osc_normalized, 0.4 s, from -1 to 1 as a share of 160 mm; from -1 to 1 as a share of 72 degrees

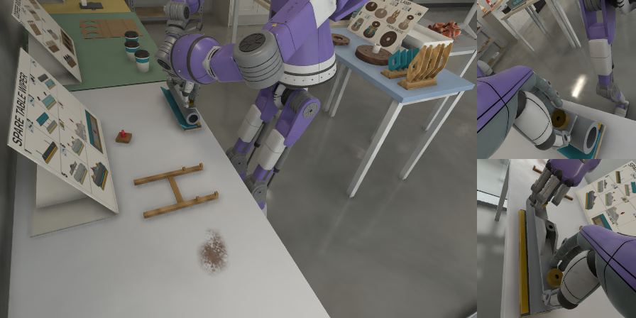R 316 -187 872, 0 -1 -100, 52 85 -1, 39, tips 15 20 124, 24 73 125, 6 74 125, -10 41 64. L 320 -7 874, 1 1 -100, 65 76 1, 39, tips 15 -20 124, 24 -74 125, 6 -74 125, -10 -41 65. Base. Camera 615 851 1428, -39 -64 -66, -90 42 11

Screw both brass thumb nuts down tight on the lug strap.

[0.007, -0.001, 0.003, 0.002, 0.000, 0.491, 0.19, 0.000, 0.000, 0.000, 0.000, 0.000, 0.000, 0.000, 0.000, 0.000, 0.000, -0.004, 0.006, -0.008, -0.003, -0.004, -0.004, 0.006, 0.492, 0.18, 0.000, 0.000, 0.000, 0.000, 0.000, 0.000, 0.000, 0.000, 0.000, 0.000, 0.003, 0.007, 0.000, 0.000, 0.000]
